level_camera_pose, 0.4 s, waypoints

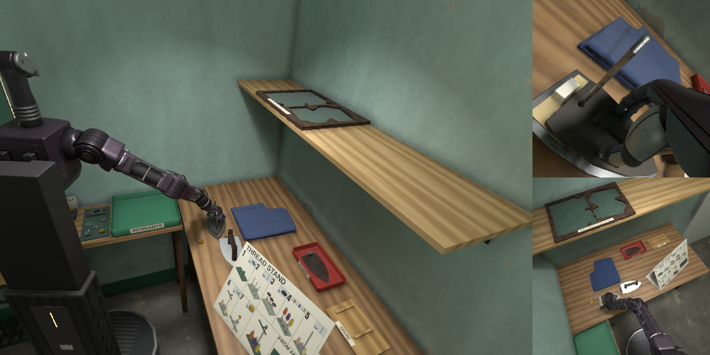R -187 1007 1210, -3 100 0, 96 3 28, 46, tips 13 10 104, 19 69 105, 5 68 105, -8 34 56, -18 33 50. Base. Camera 1048, 4 51 86, 100 -8 0
R453752553497600500596503528046t500500500i500500500m500500500r500500500l500500500 B500500500

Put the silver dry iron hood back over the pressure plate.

R454723552498600501596502528047t500499500m501500500r500500499
